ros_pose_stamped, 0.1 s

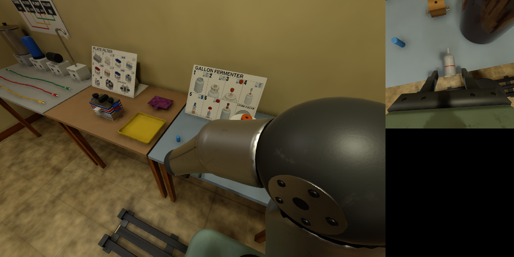R 314 300 72, 49 -6 -87, -13 -99 -1, 58. Base. Camera 7 181 649, 64 27 -72, 39 -92 0
pose: {position: {x: 0.3141, y: 0.3005, z: 0.0715}, orientation: {x: 0.964, y: -0.064, z: 0.257, w: 0.013}}
gripper: {position: 0.0583}
base: {forward: 0.0000, left: 0.0000, turn_left: 0.000}

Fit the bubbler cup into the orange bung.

pose: {position: {x: 0.3198, y: 0.2996, z: 0.0595}, orientation: {x: 0.965, y: -0.055, z: 0.257, w: 0.014}}
